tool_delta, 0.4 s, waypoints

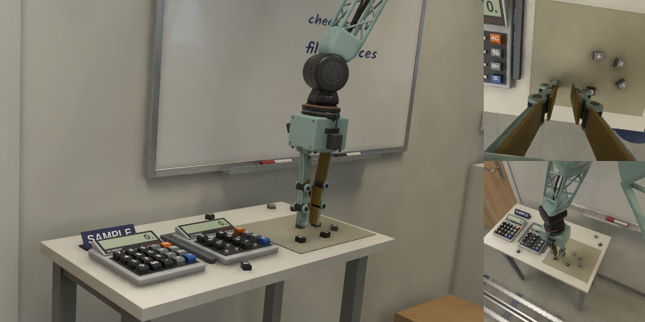R 190 381 1394, -1 100 -1, 74 2 67, 28. Base. Camera 1248, 1 19 98, 100 -8 0

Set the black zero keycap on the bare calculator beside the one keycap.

R494564519498499500500 B500500500
